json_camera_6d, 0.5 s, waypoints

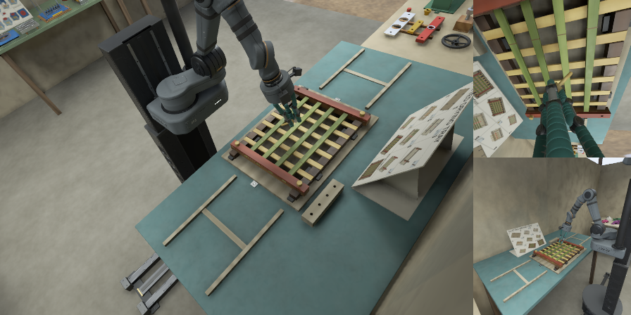R 212 -139 1016, 47 56 69, -86 11 50, 21. Base. Camera 869, -18 -60 -78
{"arm": {"position": [0.212, -0.139, 1.016], "rotation": [-0.208, 0.825, -0.526, -0.857, 0.106, 0.504], "gripper": 0.021}, "base": [0.000, 0.000, 0.000]}

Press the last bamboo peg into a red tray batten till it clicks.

{"arm": {"position": [0.237, -0.238, 1.080], "rotation": [0.217, 0.779, -0.589, -0.597, 0.583, 0.551], "gripper": 0.013}, "base": [0.000, 0.000, 0.000]}
